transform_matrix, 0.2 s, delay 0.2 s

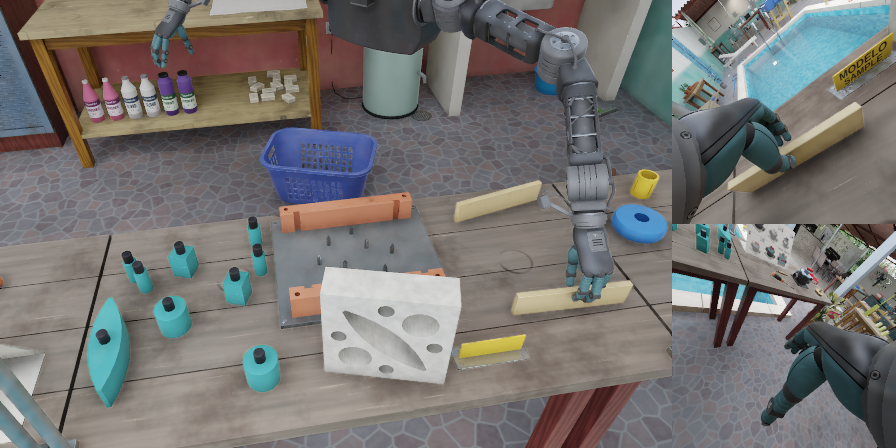R 390 -514 1064, 0 0 -100, 100 0 0, 96, tips 15 -12 123, 21 106 124, 4 106 125, -13 107 122. L 478 800 912, 0 0 -100, -73 -68 0, 24, tips 15 -28 125, 23 -67 126, 6 -67 126, -10 -40 66. Base. Camera 1333 830 1721, -60 -46 -66, -60 80 -2
right matrix: 0.000 1.000 0.000 0.390 1.000 0.000 -0.001 -0.514 -0.001 0.000 -1.000 1.064; gripper: 0.096; thumb: 0.015 -0.012 0.123; index: 0.021 0.106 0.124; middle: 0.004 0.106 0.125; ring: -0.013 0.107 0.122
left matrix: 0.684 -0.730 -0.001 0.478 -0.730 -0.684 0.000 0.800 -0.001 0.001 -1.000 0.912; gripper: 0.024; thumb: 0.015 -0.028 0.125; index: 0.023 -0.067 0.126; middle: 0.006 -0.067 0.126; ring: -0.010 -0.040 0.066
base: 0.000 0.000 0.000

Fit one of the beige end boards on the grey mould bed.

right matrix: 0.000 1.000 0.000 0.390 1.000 0.000 0.000 -0.514 0.000 0.000 -1.000 1.063
left matrix: 0.684 -0.729 -0.011 0.477 -0.729 -0.684 0.003 0.801 -0.009 0.006 -1.000 0.894; gripper: 0.008; thumb: 0.016 -0.043 0.120; index: 0.023 -0.059 0.123; middle: 0.006 -0.059 0.123; ring: -0.010 -0.040 0.064
